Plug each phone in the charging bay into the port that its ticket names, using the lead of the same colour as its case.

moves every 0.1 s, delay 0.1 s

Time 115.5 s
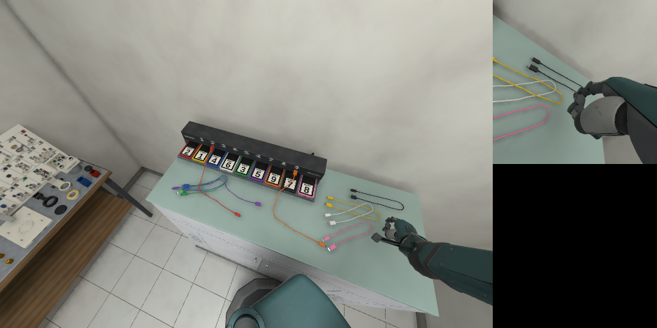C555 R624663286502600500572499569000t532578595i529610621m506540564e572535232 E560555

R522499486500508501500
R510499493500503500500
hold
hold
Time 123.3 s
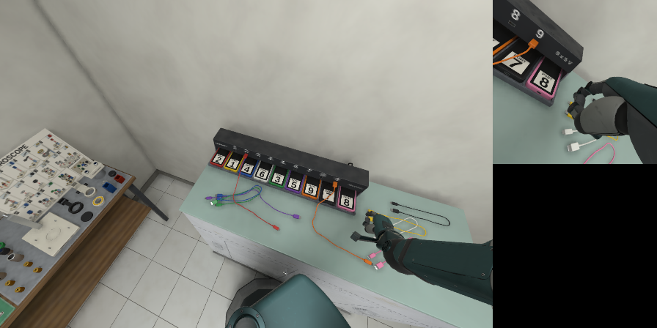C555 R602667299504600505554493584000t532578595i529610621m506540564e567536240 E560555

R446506534503484499500
R443506531503484500500
R441505527503484500500
R440506524503484500500
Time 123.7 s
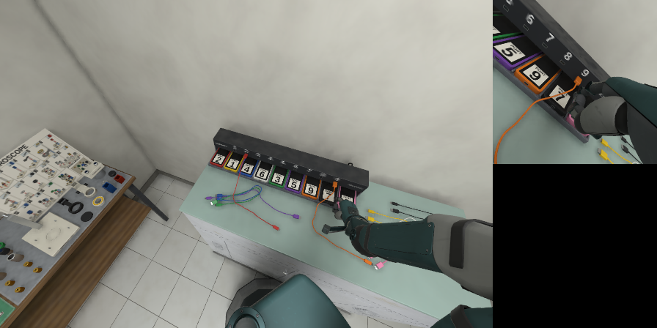C555 R580670312504599510533490594000t532578595i529610621m506540564e561538248 E560555

R438506520503484500500
R437506516504484500500
R437505513504484500500
R436506510503484501500
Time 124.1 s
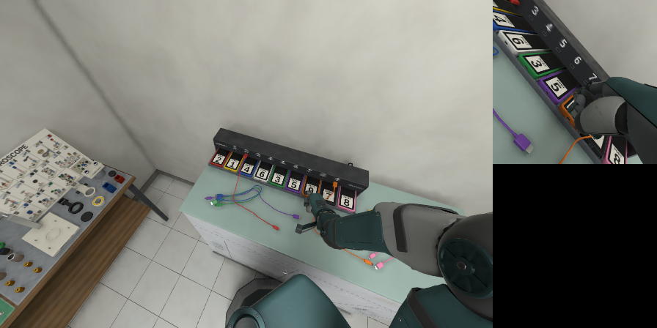C555 R555672319502599515510485598000t532578595i529610621m506540564e552541254 E560555

R436506508503484501500
R436506505503484501500
R436507500503484501500
R436507496503484501500
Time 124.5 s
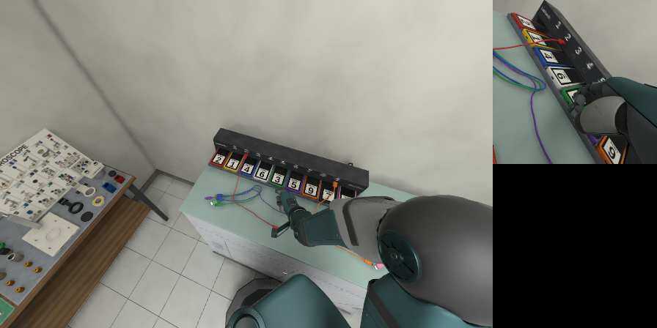C555 R530675321498598518487481597000t532578595i529610621m506540564e541544259 E560555

R436507494504485502500
R436507492504485502500
R436507493503485502500
R436508496503486502500
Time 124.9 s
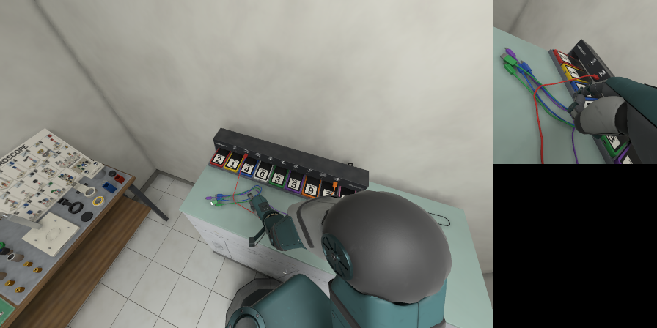C555 R504678319493597522466476591000t532578595i529610621m506540564e529548261 E560555

R437508502503487503500
R440507508503489503500
R450505509503491502500
R463503507502494502500
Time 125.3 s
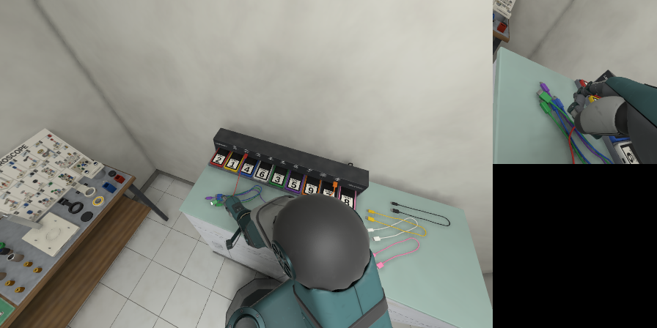C555 R481681322487596525453472584000t532578595i529610621m506540564e518554263 E560555

R479502503501497501500
hold
hold
hold
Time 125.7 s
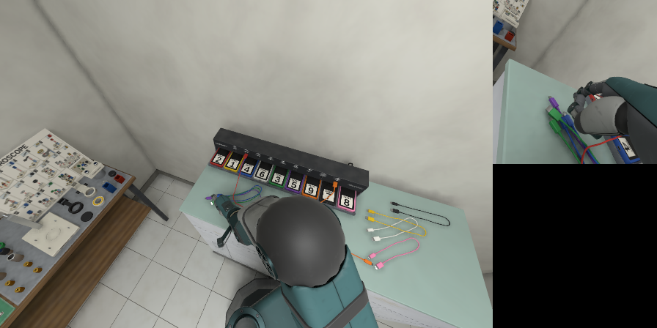C555 R476682323485596525451471582000t532578595i529610621m506540564e515556264 E560555

hold
hold
R499499500
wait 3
R501516499
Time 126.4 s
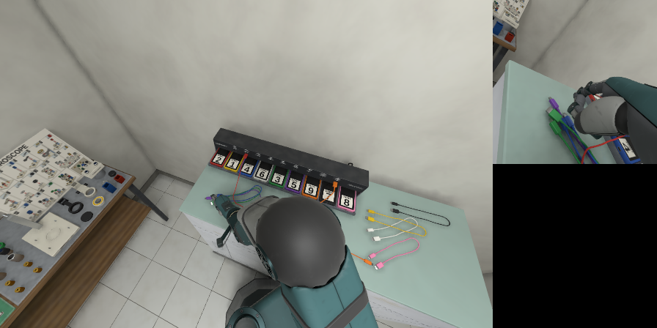C555 R475681323485596525451471582000t532578595i529610621m506540564e515556264 E560555

R501530499
R500530500
R500521501
R500515499
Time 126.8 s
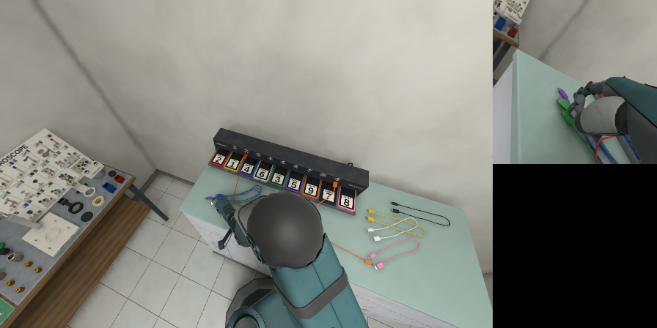C555 R476692322485596525451471582000t532578595i529610621m506540564e512565270 E560555

R500512499
R495507499500499500500
R490504500500498500500i499498501
R485503500500497500500
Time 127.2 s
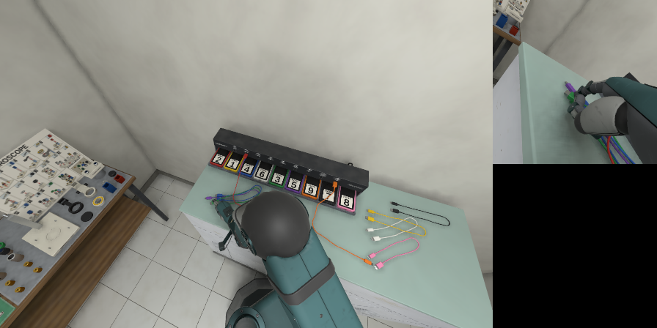C555 R474696323484596525450470581000t532578595i529612620m506540564e510568271 E560555

R482501500500497500500i500497501
R481501499499497500500
R480501500499497499500
R480501500500496499500
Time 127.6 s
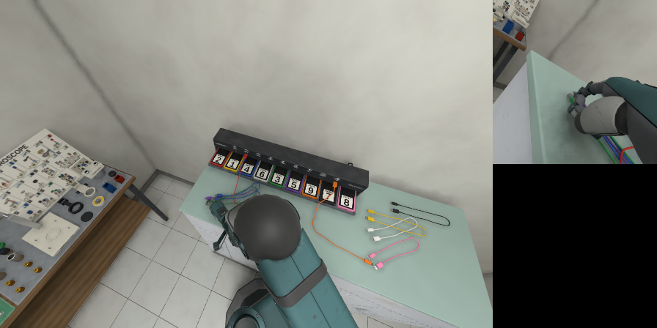C555 R467696323483595525447470579000t532578595i528611621m506540564e506569270 E560555

R480501499500496499500
R479502499499497500500i501497501
R480502500499497500500
R483502499499497499500
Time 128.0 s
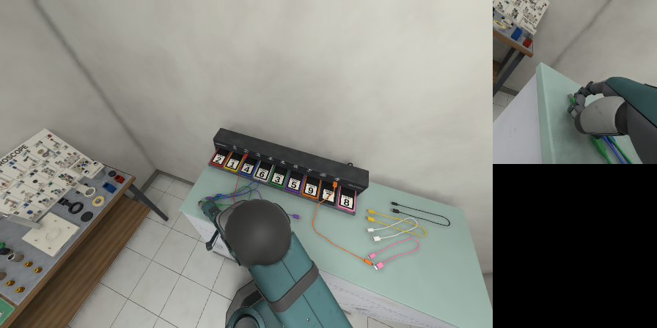C555 R458696323482595524443470577000t532578595i528610621m506540564e503571269 E560555

R487500499
R493488499i501497502
R497473499
R500465499i501500500
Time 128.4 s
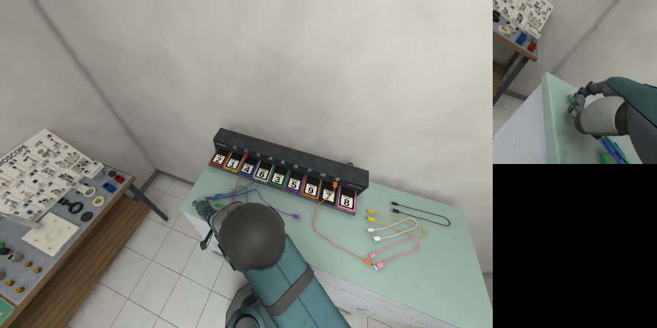C555 R454693323482596523441471575000t532578595i529608622m506540564e504566266 E560555

R501466499i500501499
R500479500500500500500i500502499
hold
R499499501
